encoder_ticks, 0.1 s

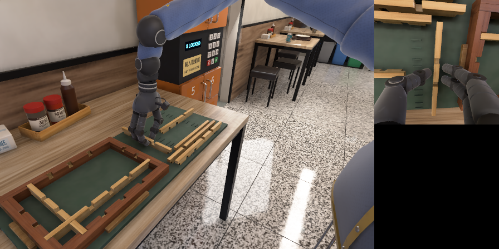R joints 115 36 -125 110 -60 13 81, 738 -188 43, 1 8 -100, 18 98 8, 23, tips 0 -24 177, 15 22 178, -15 22 178. Torso joints 546. Base. Camera 344 367 489, 34 -79 -50, -91 -42 4
3354,2461,625,3294,1361,2197,2969,23,0,-24,177,15,22,178,-15,22,178,546,0,0,2048

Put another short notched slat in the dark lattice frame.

3354,2461,625,3294,1361,2197,2969,14,0,-19,177,15,17,178,-15,18,178,546,0,0,2048
